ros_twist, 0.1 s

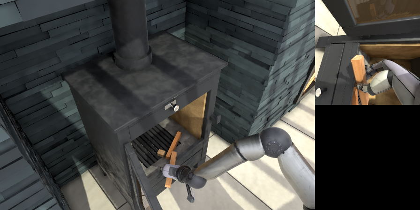R 589 5 329, 44 -40 -80, 77 63 11, 17, tips 13 22 105, 20 51 106, 6 52 105, -8 36 47. Camera 172 376 1252, 58 -44 -69, -64 -77 -4

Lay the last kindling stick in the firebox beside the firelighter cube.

twist: {linear: {x: 0.241, y: 0.016, z: -0.023}, angular: {x: 0.03, y: 0.00, z: -0.40}}
gripper: {position: 0.002}
thumb: {thumb_x: 0.000, thumb_y: 0.000, thumb_z: 0.000}
index: {index_x: 0.000, index_y: 0.000, index_z: 0.000}
middle: {middle_x: 0.000, middle_y: 0.000, middle_z: 0.000}
ring: {ring_x: 0.000, ring_y: 0.000, ring_z: 0.000}
